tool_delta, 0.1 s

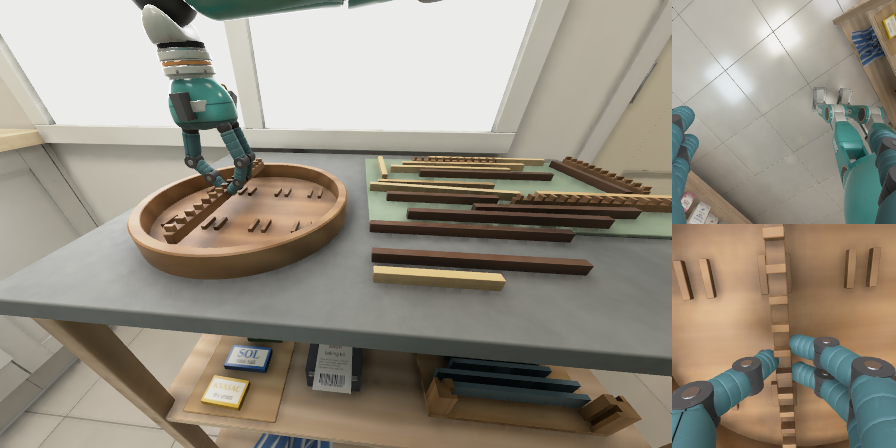R -180 143 351, 6 100 0, 99 -6 -10, 7, tips 0 -13 145, 12 11 147, -12 11 146. L -433 -117 -230, 1 100 0, 69 -1 72, 126, tips 0 75 145, 12 -74 147, -12 -74 147. Base. Head -46 33. Camera 196, 0 54 84, 100 0 0

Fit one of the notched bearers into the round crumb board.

R500499514495501500493t500514494i500489495m500491496 L500500500 B500500500 E500500
